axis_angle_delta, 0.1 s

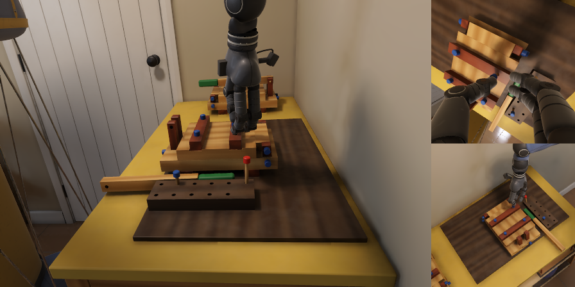R 750 -344 166, -3 26 -97, 12 -96 -26, 24, tips 0 -24 177, 15 22 178, -15 22 178. Base. Camera 606 -980 394, 12 91 -40, 98 -17 -8

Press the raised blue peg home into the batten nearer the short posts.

position: 0.0 0.1 -0.3; rotation: -0.76 0.24 -0.60 0.1; gripper: 2.4; thumb: 0.0 0.1 0.0; index: 0.0 0.0 0.0; middle: 0.0 0.0 0.0
